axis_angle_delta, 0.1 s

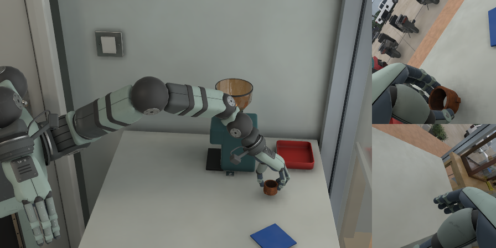R 527 15 344, 0 0 -100, 100 0 0, 81, tips 13 -10 103, 18 89 104, 3 90 105, -11 90 102. L 398 666 45, 0 1 -100, -72 -69 0, 33, tips 13 -17 104, 18 -63 105, 4 -64 105, -10 -58 102. Base. Camera 1205 -118 932, -72 45 -53, 54 84 -1

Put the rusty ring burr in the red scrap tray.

right position: 0.0 -0.1 0.0
left position: -0.9 1.5 2.3; rotation: 0.20 -0.17 0.96 13.0; gripper: 1.8; thumb: 0.1 -1.0 -0.2; index: 0.0 0.7 -0.1; middle: 0.0 0.3 -0.1; ring: 0.0 0.0 0.0
base: 0.0 0.0 0.0
